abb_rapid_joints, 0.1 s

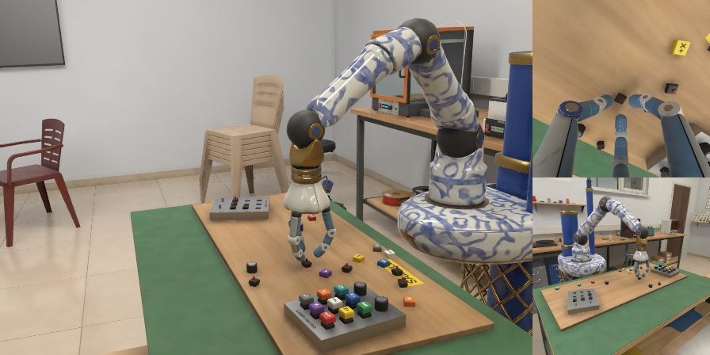R joints -30 39 -15 88 11 55 -87, 550 180 49, 1 0 -100, -16 99 0, 28, tips 0 -22 147, 19 11 146, -19 11 147. Torso joints 494. Base. Camera 892 1092 462, -27 -93 -25, -96 28 -4
MoveAbsJ [-30.4,38.6,-14.9,87.7,11.1,54.6,-87.1], vmax, fine, tool0;
g_MoveTo 27.7;
Set_thumb [0.0,-22.0,146.7];
Set_index [18.7,10.6,146.3];
Set_middle [-19.3,10.7,146.7];
Set_torso [494.3];
Set_base [0.0,0.0,0.0];

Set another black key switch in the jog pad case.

MoveAbsJ [-30.6,39.8,-15.1,88.5,11.8,52.7,-87.7], vmax, fine, tool0;
g_MoveTo 28.3;
Set_thumb [0.0,-22.0,146.4];
Set_index [19.4,11.0,146.7];
Set_middle [-19.7,11.0,146.5];
